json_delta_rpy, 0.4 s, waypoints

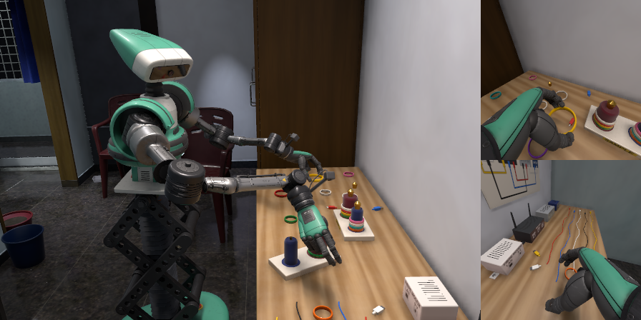R 591 -420 142, 49 -4 -87, -8 -100 0, 79, tips 15 0 125, 24 94 126, 6 94 125, -10 40 66, -21 39 60. L 612 115 153, 45 -35 -82, -68 -73 -7, 57, tips 16 -12 124, 24 -81 125, 6 -88 126, -10 -42 59, -22 -41 53. Base. Camera 397 -1356 742, -5 94 -33, 100 4 -4

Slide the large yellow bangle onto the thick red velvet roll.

{"right": {"position": {"x": 0.2, "y": 0.0, "z": 0.2}, "thumb": {"thumb_x": 0.1, "thumb_y": 0.0, "thumb_z": 0.0}, "index": {"index_x": 0.0, "index_y": 0.2, "index_z": 0.0}, "middle": {"middle_x": 0.0, "middle_y": 0.7, "middle_z": 0.1}, "ring": {"ring_x": 0.0, "ring_y": -0.1, "ring_z": -0.1}, "little": {"little_x": 0.2, "little_y": 0.0, "little_z": 0.1}}, "left": {"position": {"x": -22.0, "y": -95.9, "z": 11.1}, "rotation": {"roll": 0.1, "pitch": 0.0, "yaw": -5.9}, "grip": 0.46, "thumb": {"thumb_x": 0.0, "thumb_y": -3.0, "thumb_z": 0.0}, "index": {"index_x": 0.0, "index_y": -2.0, "index_z": 0.0}, "middle": {"middle_x": 0.0, "middle_y": 5.4, "middle_z": -0.1}, "ring": {"ring_x": 0.0, "ring_y": 1.0, "ring_z": 1.0}, "little": {"little_x": 1.0, "little_y": 0.0, "little_z": 1.0}}, "base": {"forward": 0.2, "left": 0.0, "turn_left": 0.0}}
